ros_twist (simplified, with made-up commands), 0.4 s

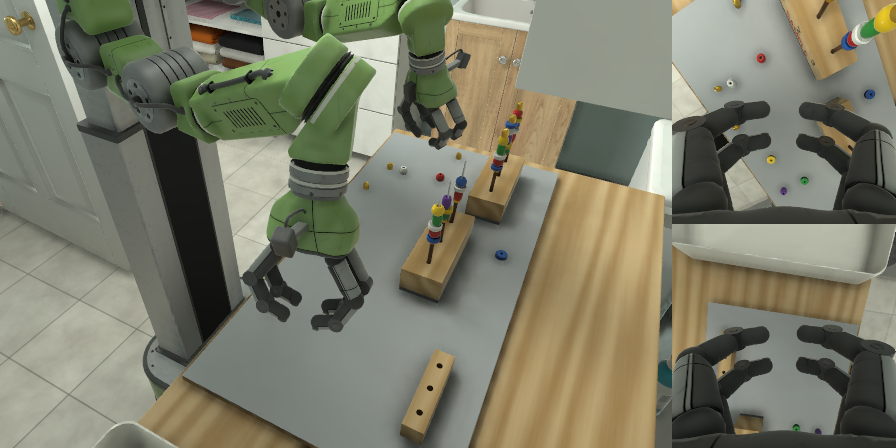R 513 -386 208, 6 -33 -94, -98 -18 0, 24, tips 18 -21 130, 18 20 131, -18 20 130, -18 -20 130. L 488 123 171, 12 20 -97, 87 -49 1, 26, tips 18 21 131, 18 -21 131, -18 -21 131, -18 21 130. Base. Camera 713 -689 649, -36 68 -64, 88 47 0

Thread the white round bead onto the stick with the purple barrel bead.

right_twist: {linear: {x: 0.000, y: 0.000, z: 0.000}, angular: {x: 0.00, y: 0.00, z: 0.00}}
right_gripper: {position: 0.024}
right_thumb: {thumb_x: 0.000, thumb_y: 0.000, thumb_z: 0.000}
right_index: {index_x: 0.000, index_y: 0.000, index_z: 0.000}
right_middle: {middle_x: 0.000, middle_y: 0.000, middle_z: 0.000}
right_ring: {ring_x: 0.000, ring_y: 0.000, ring_z: 0.000}
left_twist: {linear: {x: -0.088, y: 0.137, z: -0.164}, angular: {x: 0.06, y: -0.05, z: -0.62}}
left_gripper: {position: 0.026}
left_thumb: {thumb_x: 0.000, thumb_y: 0.000, thumb_z: 0.000}
left_index: {index_x: 0.000, index_y: 0.000, index_z: 0.000}
left_middle: {middle_x: 0.000, middle_y: 0.000, middle_z: 0.000}
left_ring: {ring_x: 0.000, ring_y: 0.000, ring_z: 0.000}
cmd_vel: {linear: {x: 0.000, y: 0.000}, angular: {z: 0.000}}
